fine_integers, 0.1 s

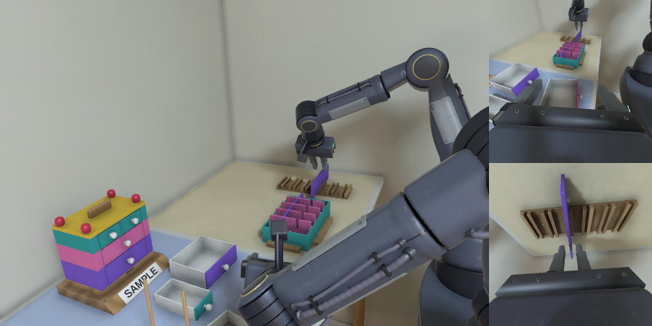R 473 -403 88, -5 -53 -85, 100 -9 0, 21. L 421 177 117, 18 -92 -35, -98 -16 -8, 110. Base. Camera 256 736 530, 36 -87 -34, -93 -37 -6
47262,-40342,8771,20033,18225,-5770,2074,42052,17666,11721,15928,-14222,11790,10955,0,0,0

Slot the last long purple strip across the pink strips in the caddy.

47194,-40300,7092,20035,18229,-5781,2074,42054,17670,11720,15928,-14222,11791,10955,11,1,1
